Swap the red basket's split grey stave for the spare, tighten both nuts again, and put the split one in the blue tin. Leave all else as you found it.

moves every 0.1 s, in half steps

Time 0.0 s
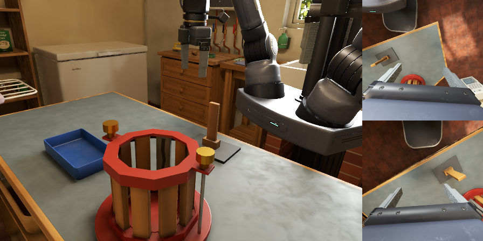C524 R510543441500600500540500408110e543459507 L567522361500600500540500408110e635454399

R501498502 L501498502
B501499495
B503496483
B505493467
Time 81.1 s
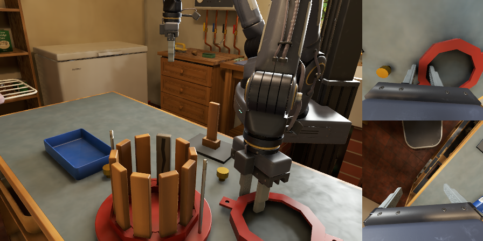C524 R492543498500600500499500400110e549459545 L539590353500600500543500410034e558467395

L501494502
L501472502
L499446502501502504500
L480422504501514516500
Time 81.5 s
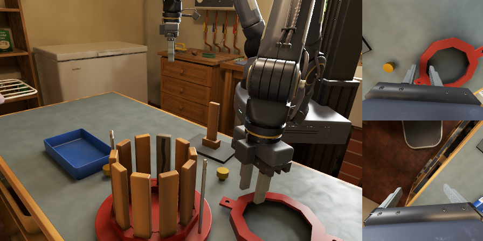C524 R492543498500600500499500400110e549459545 L538582353498600500541501409034e561464397

L460408506504526532500
L440396510503540549500
L422390513500548563500
L404392515493548567500
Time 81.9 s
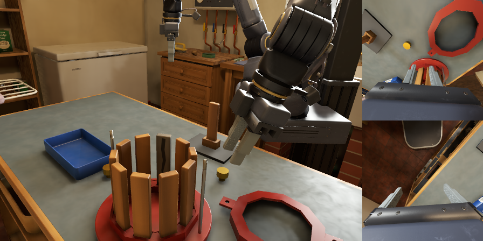C524 R492543498500600500499500400110e549459545 L524560355462592507510511401034e578458402

L394406516490542564500
L386426516490536555500
L391452514490526541500
L414476512492514528500
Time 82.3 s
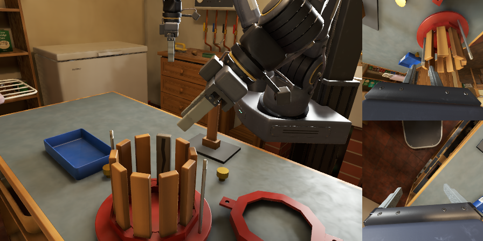C524 R492543498500600500499500400110e549459545 L500547358434574513483502401034e578458402

L443490511495506516500
L473496506499502509500
hold
L501500502
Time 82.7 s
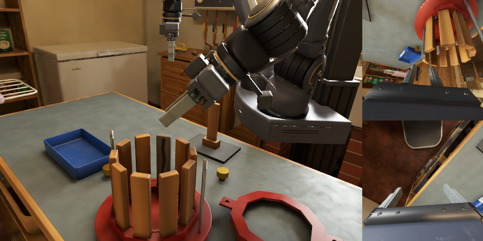C524 R492543498500600500499500400110e549459545 L494546358430570513481500402034e576459400

hold
hold
hold
L497512503
L491526505
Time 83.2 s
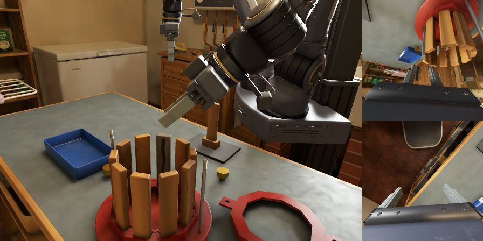C524 R492543498500600500499500400110e549459545 L494547358430570513482500402034e575459400

L492536502
L496538501
L501534502
L501526504
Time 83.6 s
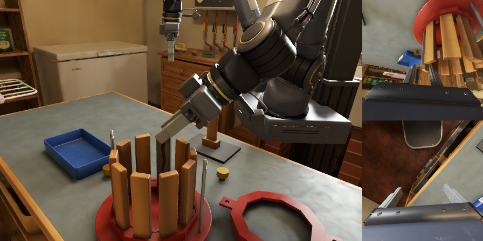C524 R492543498500600500499500400110e549459545 L492556359430570513482500402034e571462396

L503514503
L502504501
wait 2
L502498501500500500466
hold
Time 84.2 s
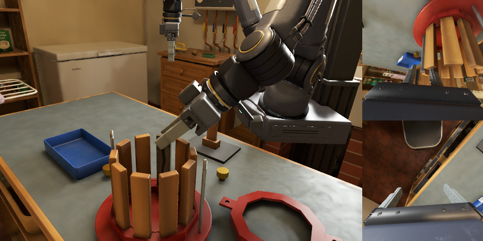C524 R492543498500600500499500400110e549459545 L492558359430570513482500402034e570463395

hold
hold
hold
hold
